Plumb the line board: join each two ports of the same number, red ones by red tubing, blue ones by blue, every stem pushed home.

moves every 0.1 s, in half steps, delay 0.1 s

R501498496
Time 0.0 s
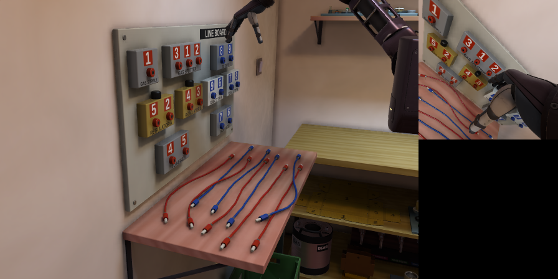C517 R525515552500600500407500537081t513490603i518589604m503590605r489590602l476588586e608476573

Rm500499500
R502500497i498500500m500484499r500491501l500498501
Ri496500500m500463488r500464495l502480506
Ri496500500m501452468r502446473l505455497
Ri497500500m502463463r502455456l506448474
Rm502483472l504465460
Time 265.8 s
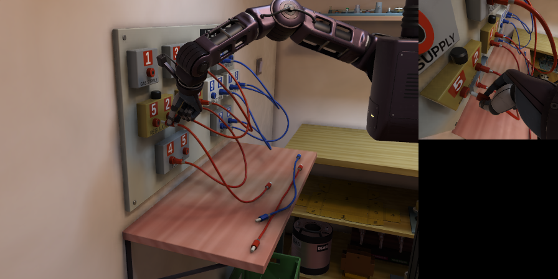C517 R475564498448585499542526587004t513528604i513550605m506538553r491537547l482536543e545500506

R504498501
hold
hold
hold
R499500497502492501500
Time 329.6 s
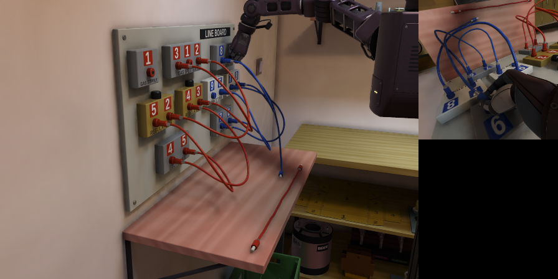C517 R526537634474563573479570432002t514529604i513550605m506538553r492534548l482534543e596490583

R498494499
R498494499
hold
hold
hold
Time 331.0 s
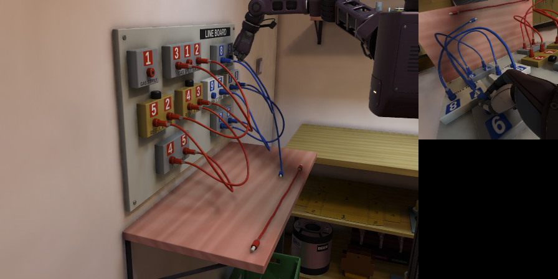C517 R530536632474563574473568432003t515528604i513550605m506538553r491535547l482535542e604490586

R571524487476538539500
R569538493473540540500
R566546498471540541500
R568556502467540538500e555662474
R574562504464540536500e560620463
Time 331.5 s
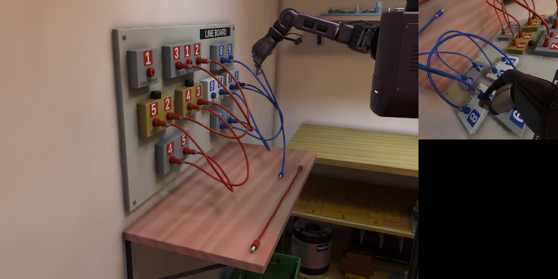C517 R547542630474568568431537437003t515528604i513550605m506538553r491535547l482535542e630521589

R579564507462540532500e562590457
R579566507460538528500e550580454
R577572508457538525500e539576452
R574582508457538522500e532568452
R569588508455540518500
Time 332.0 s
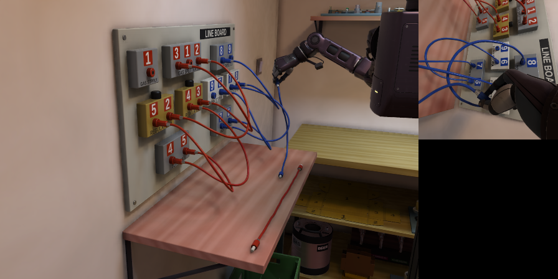C517 R567560631474582550408494461003t515528604i513550605m506538553r491535547l482535542e643547577

R568594506455540513500
R560598507456538509500
R552600505458538506500
R543604504460538500500
R534610503462538496500
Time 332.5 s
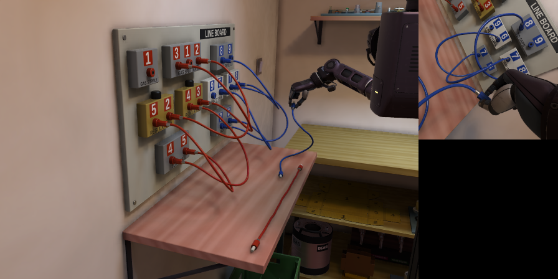C517 R584585633476594524403475501003t515528604i513550605m506538553r491535547l482535542e648560567

R522612503464538493500
R513614502466538490500
R504612501470538487500
R497606501473536487500
R490586501480530487500
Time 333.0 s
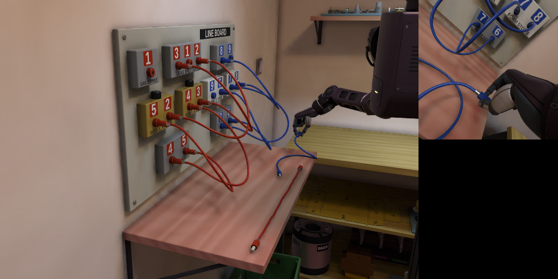C517 R590615633486599498409488540003t515528604i513550605m506538553r491535547l482535542e642566565

R487564498486522488500
R489532498493512493500
R497510498
hold
hold
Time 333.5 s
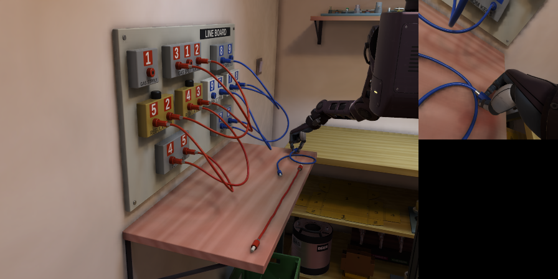C517 R589629633492599488417500556003t515528604i513550605m506538553r491535547l482535542e633567567

hold
hold
hold
R497498498
hold
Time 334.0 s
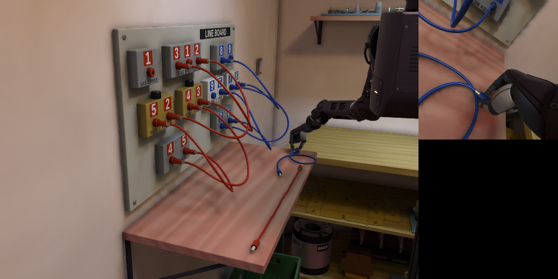C517 R589629633492599488417500555003t515528604i513550605m506538553r491535547l482535542e633567567

hold
hold
hold
hold
hold
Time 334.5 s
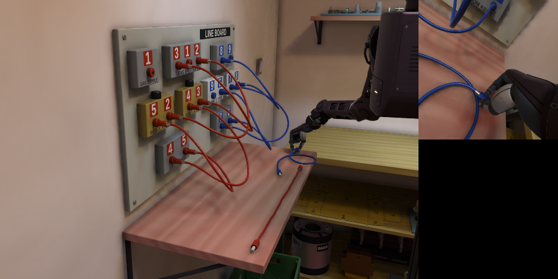C517 R589629633492599488417500555003t515528604i513550605m506538553r491535547l482535542e633567567

hold
R499498497
hold
hold
hold
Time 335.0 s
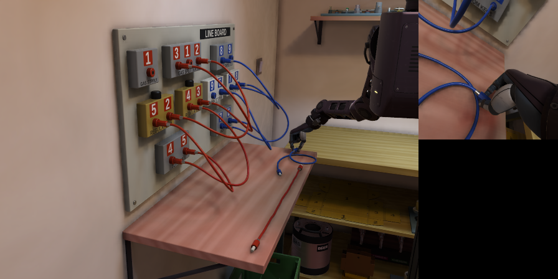C517 R589629633492599488417500555003t515528604i513550605m506538553r491535547l482535542e633567567

hold
hold
hold
hold
hold
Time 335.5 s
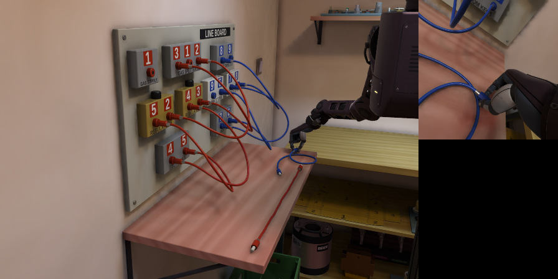C517 R589629633492599488417500555003t515528604i513550605m506538553r491535547l482535542e633567567

hold
hold
hold
hold
hold
